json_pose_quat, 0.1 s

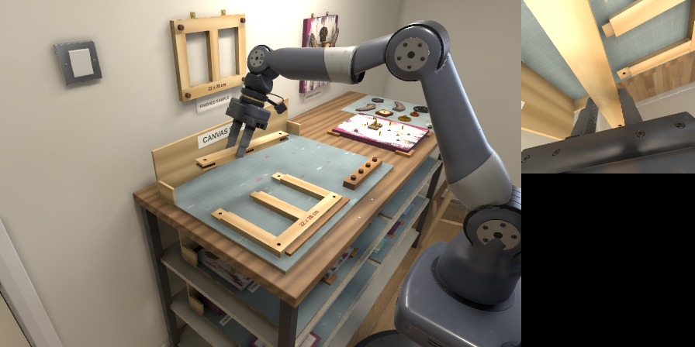R 623 163 161, 7 43 -90, -99 16 0, 34. Base. Camera 80 702 535, 56 -66 -50, -76 -65 1
{"arm": {"position": [0.623, 0.163, 0.161], "rotation": [0.171, -0.629, 0.744, 0.147], "gripper": 0.034}, "base": [0.000, 0.000, 0.000]}

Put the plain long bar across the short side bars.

{"arm": {"position": [0.629, 0.165, 0.110], "rotation": [0.161, -0.687, 0.691, 0.158], "gripper": 0.024}}
